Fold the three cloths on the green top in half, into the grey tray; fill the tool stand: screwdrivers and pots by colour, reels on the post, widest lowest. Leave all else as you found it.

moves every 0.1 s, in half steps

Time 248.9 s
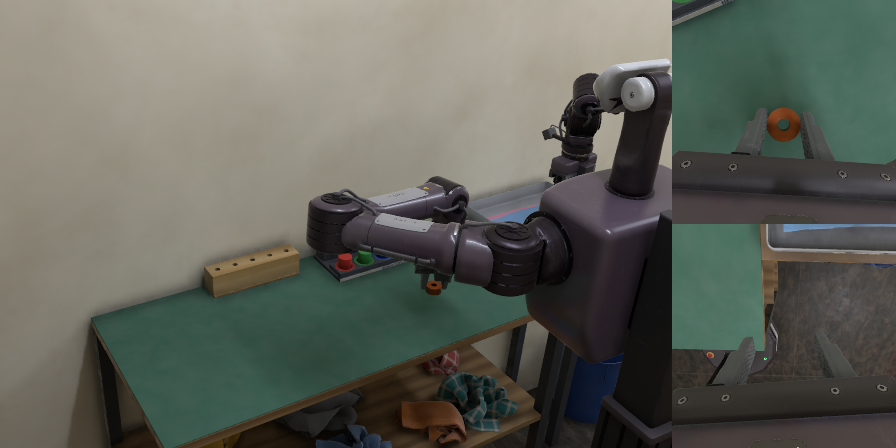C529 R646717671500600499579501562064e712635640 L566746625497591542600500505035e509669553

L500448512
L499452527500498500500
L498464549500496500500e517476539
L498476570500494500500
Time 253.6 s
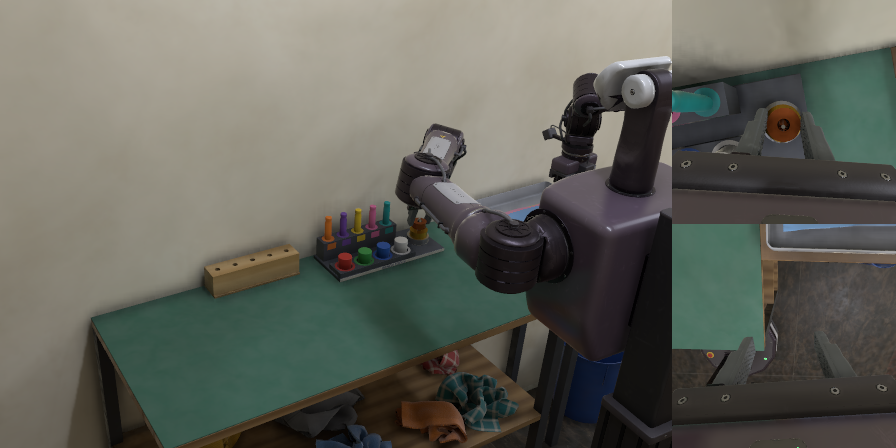C529 R646718671500600499579501562064e712635640 L564745696488591540596500527035e551669598

L497508496
L497508496
L498506495
L500506496
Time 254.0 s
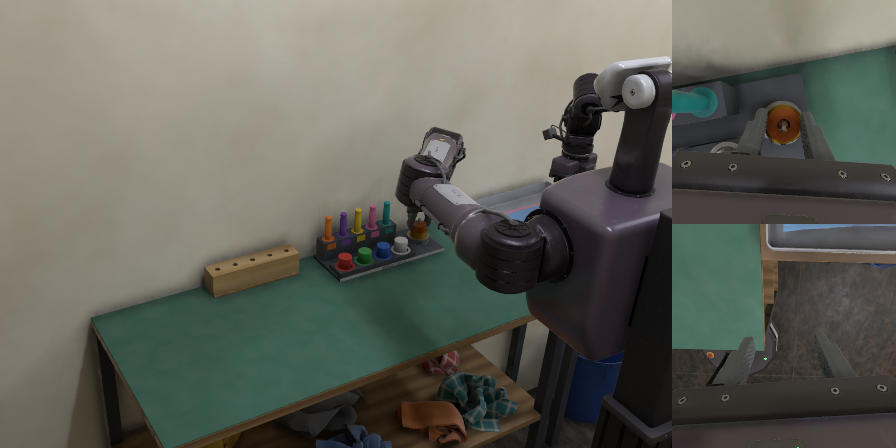C529 R646717671500600499579501562064e713635640 L563747696488591540596500527035e551670598

L500498496
hold
hold
hold
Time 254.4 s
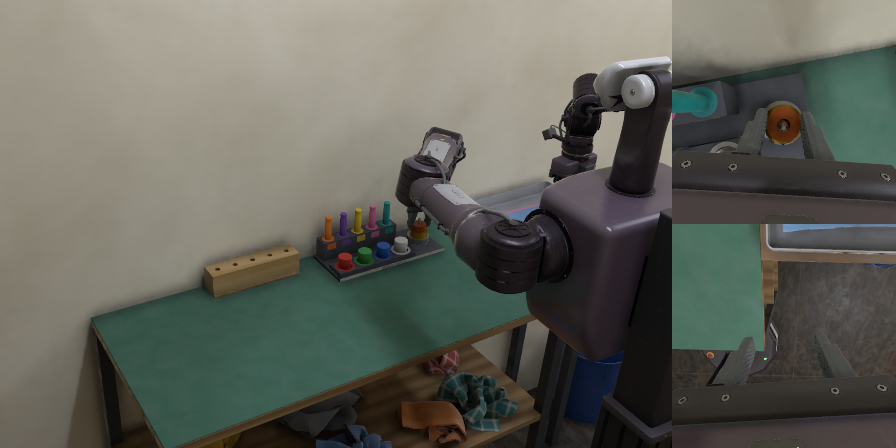C529 R646718671500600499579501562064e712635640 L563747696488591540596500528035e551670598

hold
hold
L498498495501500498513
hold
hold
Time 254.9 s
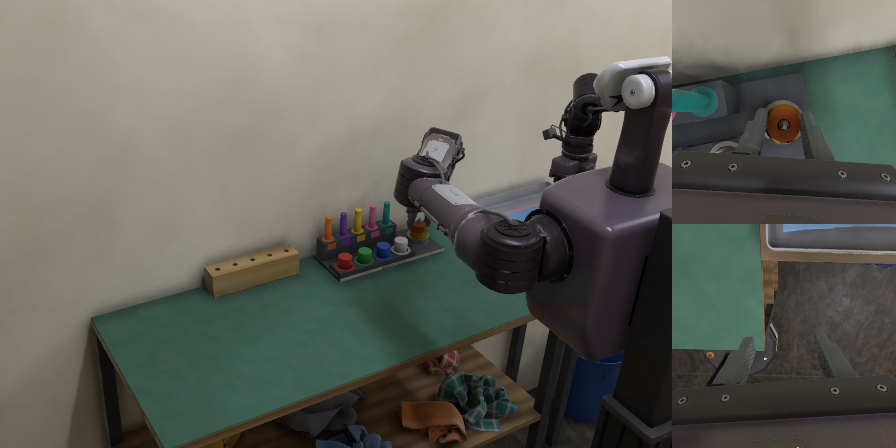C529 R646717671500600499579501562064e713635640 L563747696489591540596499528040e550670597

hold
hold
hold
L499498497
hold
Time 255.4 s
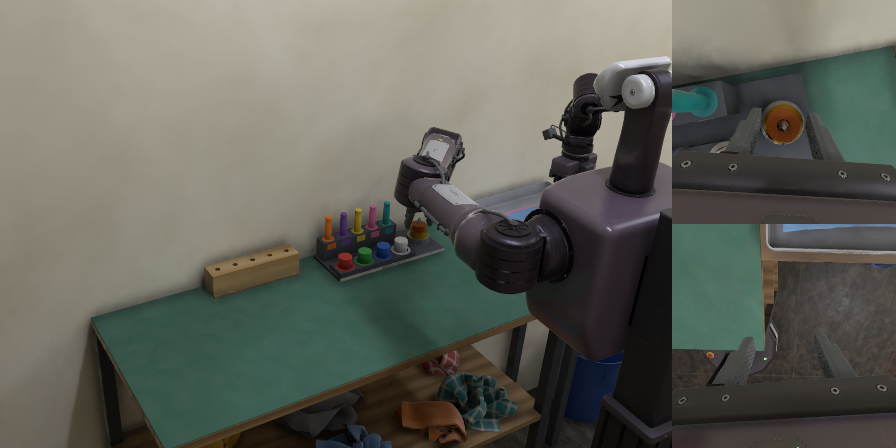C529 R646718671500600499579501562064e713635640 L563747696489591540596499527048e550670597

hold
L501486494
L502472492502500501500
L502458492
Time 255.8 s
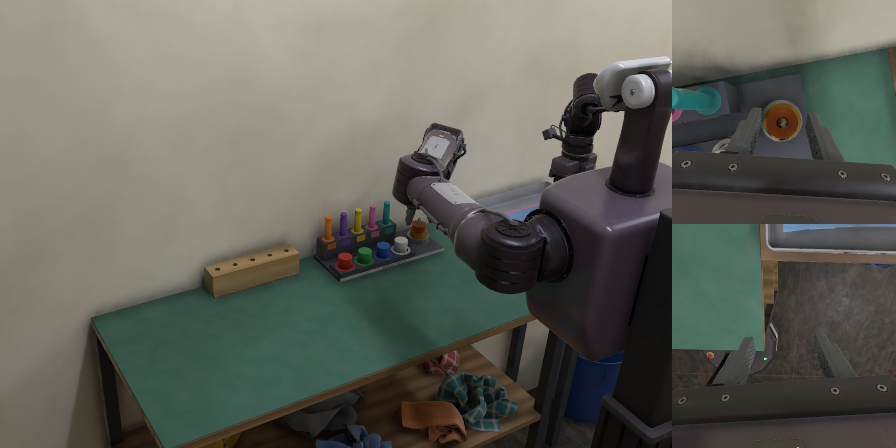C529 R646718671500600499579501562064e713635640 L564744696489591541596500528048e549668597

L501450489
L501448482499500502500
R499498497500500500507 L496450473499500502509
L488458450496500498500
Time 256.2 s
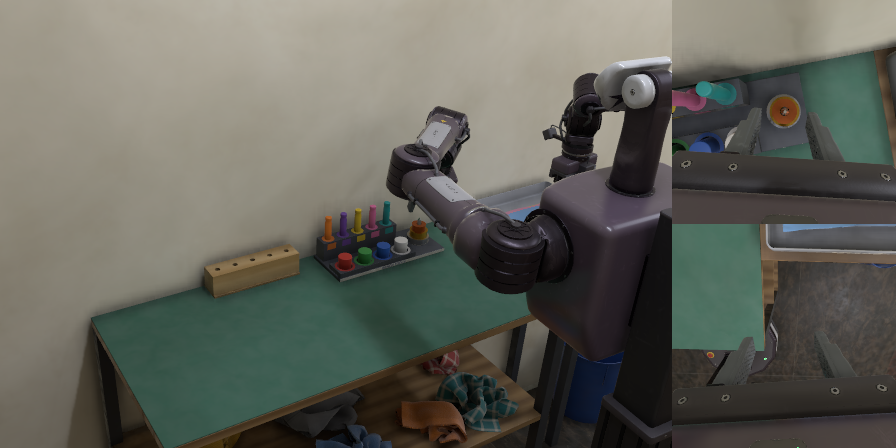C529 R646718671499600499579501562064e713635640 L564732691488591540596500527048e546663595

R499498497500500500513 L481468426492500498517
L477476417490500497500e447482464
R500498496500500500516 L478478415490500497524e450472459
L478480415490500497500e454458455
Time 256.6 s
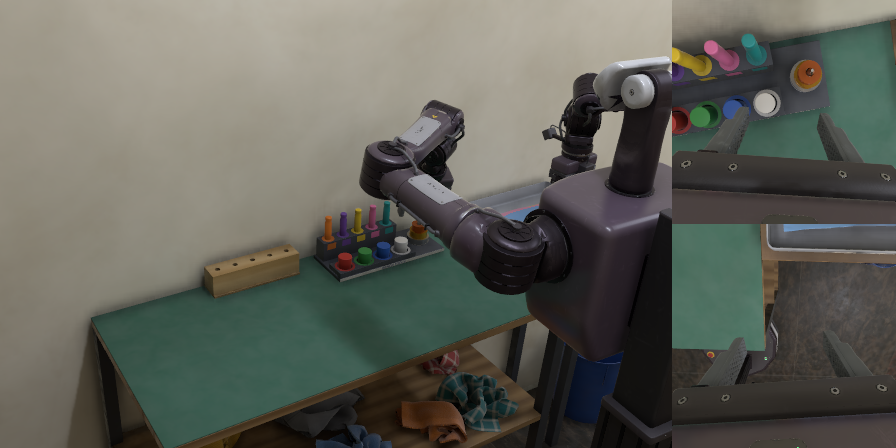C529 R646717671499600499579501562084e713635640 L559727676490593535596500527074e533658586

R499498497500500500506 L478480415490500497508e461450454
R499498497 L478480415490500497500e468442451
R499498497501500498506 L478482415490500497508e473444449
L478482415490500497500e477448446
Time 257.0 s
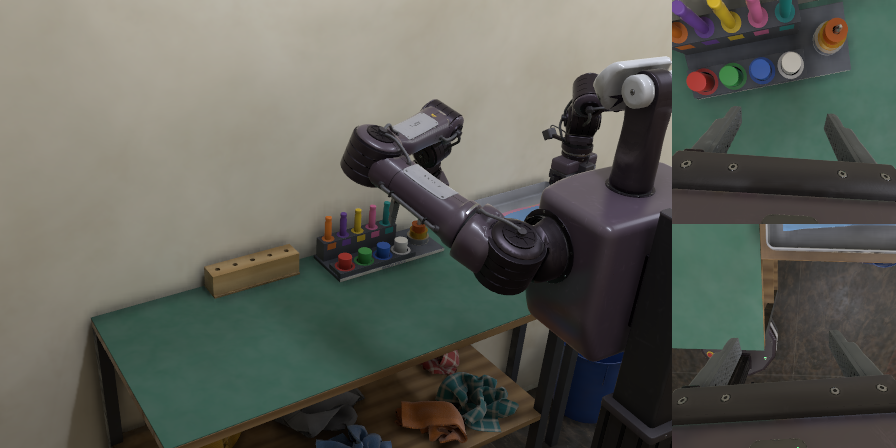C529 R646717671500600499579501562096e712635640 L554722655492596528596500527090e524646574

R499498497502500501506 L478480415490500497508e476458444
L478478415490500497500e479464443
R499498497500500500506 L478480415490500497508e480470441
L478480415490500497500e480482441
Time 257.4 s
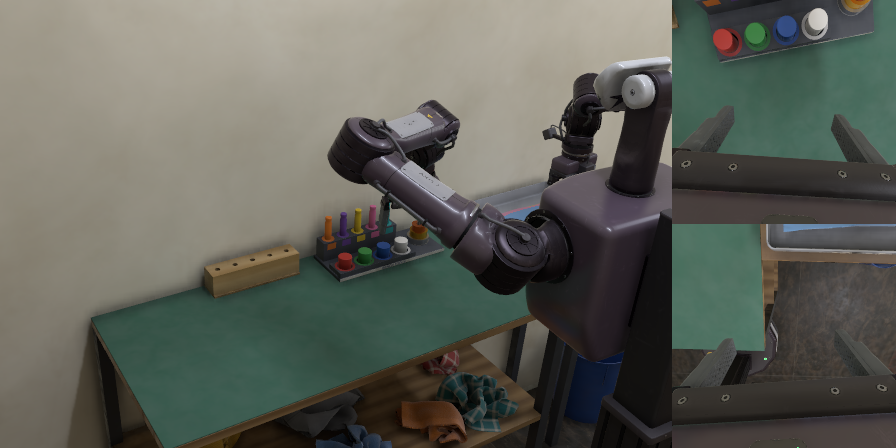C529 R646717671500600499579501562108e712635640 L549718637494597522596500527106e519637560

L478480420492500498504e481484442
L483484436494500499500e488486455
L490490456494500499500e497486471
L496496477
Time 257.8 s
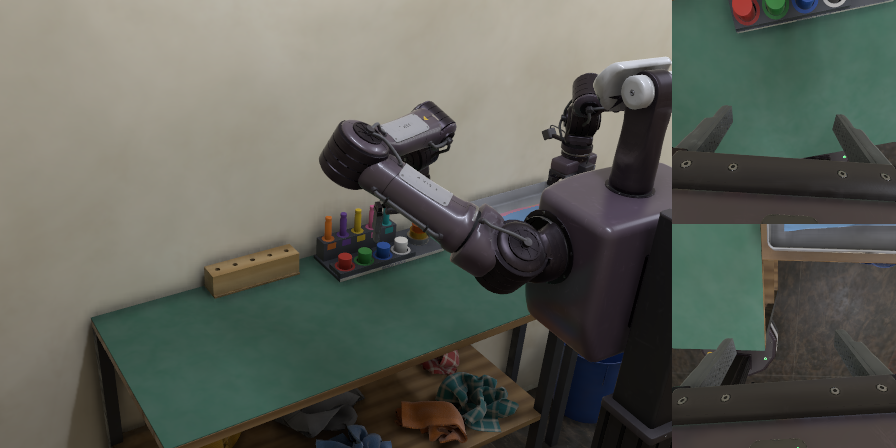C529 R646717670500600499579501562108e712635640 L546715625495598518596500527110e516634548

hold
hold
hold
L500498496
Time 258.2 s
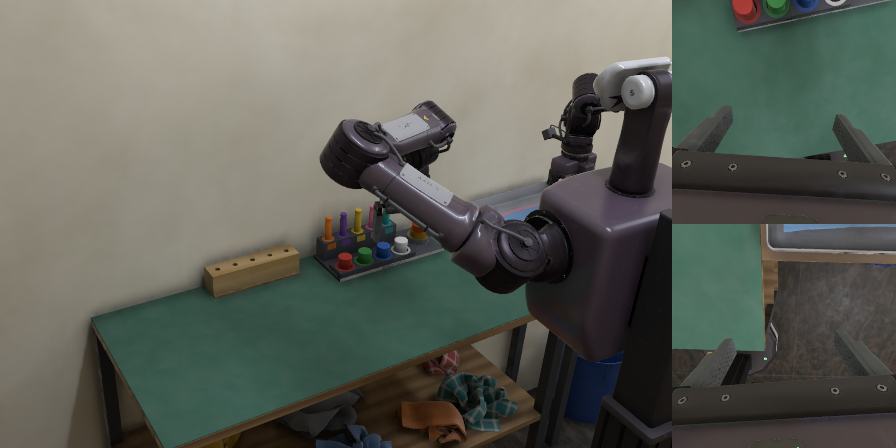C529 R646717671500600499579501562108e712635640 L546715624495598517596500527110e516633548

hold
R502500496
R504500497
hold
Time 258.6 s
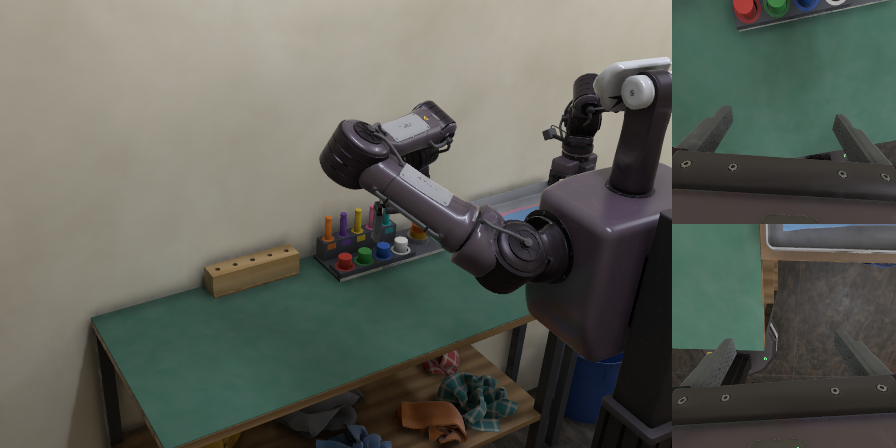C529 R646718670500600499579501562108e713635640 L546715624495598517596500527110e516633548

hold
hold
hold
hold
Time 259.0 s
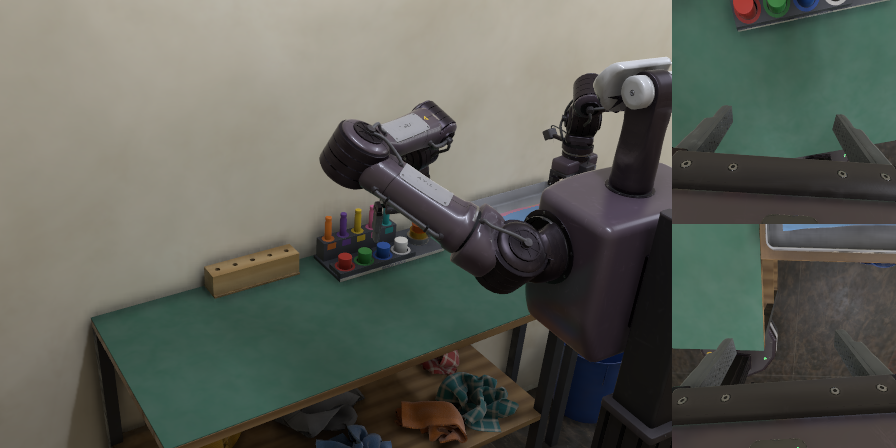C529 R646718670500600499579501562108e713635640 L546715624495598517596500527110e516633548

hold
hold
hold
hold
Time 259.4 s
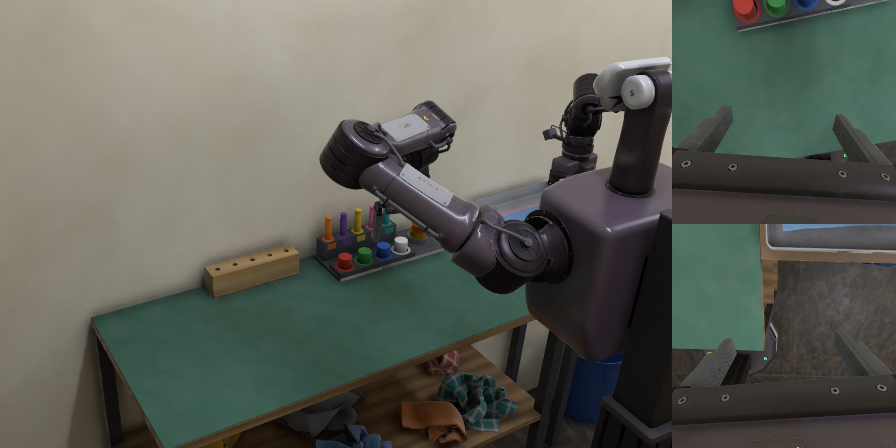C529 R646718671500600499579501562108e713635640 L546715624495598517596500527110e516633548

done
